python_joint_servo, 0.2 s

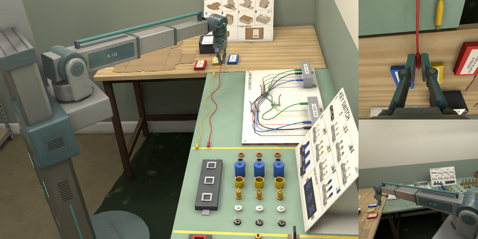R joints -12 83 192 190 6 -76 -37, 890 197 55, 10 12 -99, -74 67 1, 10. Torso joints 698. Base. Camera -263 -1523 1005, 38 76 -53, 85 -51 -12
arm.servo_j([-0.204, 1.442, 0.192, 0.190, 0.103, -1.322, -0.651])
arm.gripper.move(0.010)
torso.move(0.698)
base.move(0.000, 0.000, 0.000)

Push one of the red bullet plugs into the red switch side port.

arm.servo_j([-0.161, 1.461, 0.200, 0.198, 0.102, -1.341, -0.526])
arm.gripper.move(0.000)
